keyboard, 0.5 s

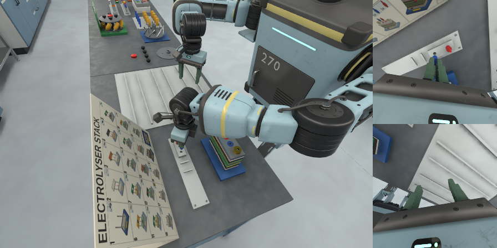R 37 436 626, 0 100 -1, -91 0 42, 65. L 15 544 362, -1 100 1, 32 0 95, 6. Base. Camera 619, 4 76 64, 100 -6 0

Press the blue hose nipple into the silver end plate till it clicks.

L> d71 r79 s8 q21 x6
